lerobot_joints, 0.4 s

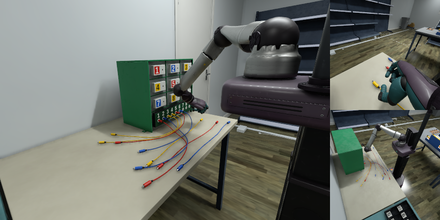R joints 47 81 37 83 84 -82 19, 454 -335 80, 21 -47 -86, -89 -45 4, 12, tips 17 28 106, 17 66 108, 7 43 74, -10 40 66, -21 39 59. Torso joints 866. Base. Camera -9 576 418, 61 -73 -31, -77 -63 -3
{"j1.pos": 47.1, "j2.pos": 81.0, "j3.pos": 36.7, "j4.pos": 83.2, "j5.pos": 84.1, "j6.pos": -82.0, "j7.pos": 19.3, "grip.pos": 12, "thumb_x.pos": 17.2, "thumb_y.pos": 28.0, "thumb_z.pos": 106.3, "index_x.pos": 17.4, "index_y.pos": 65.8, "index_z.pos": 107.7, "middle_x.pos": 6.6, "middle_y.pos": 43.3, "middle_z.pos": 73.8, "ring_x.pos": -10.0, "ring_y.pos": 40.2, "ring_z.pos": 66.0, "little_x.pos": -21.0, "little_y.pos": 39.1, "little_z.pos": 59.2, "t1.pos": 865.6, "forward.pos": 0.0, "left.pos": 0.0, "turn_left.pos": 0.0}

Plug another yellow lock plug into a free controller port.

{"j1.pos": 45.6, "j2.pos": 87.9, "j3.pos": 35.8, "j4.pos": 73.5, "j5.pos": 85.7, "j6.pos": -82.2, "j7.pos": 19.2, "grip.pos": 12, "thumb_x.pos": 17.3, "thumb_y.pos": 28.2, "thumb_z.pos": 106.3, "index_x.pos": 17.2, "index_y.pos": 66.2, "index_z.pos": 107.5, "middle_x.pos": 6.5, "middle_y.pos": 43.6, "middle_z.pos": 73.9, "ring_x.pos": -10.0, "ring_y.pos": 40.2, "ring_z.pos": 65.9, "little_x.pos": -20.6, "little_y.pos": 39.1, "little_z.pos": 59.4, "t1.pos": 866.4, "forward.pos": 0.0, "left.pos": 0.1, "turn_left.pos": 0.0}
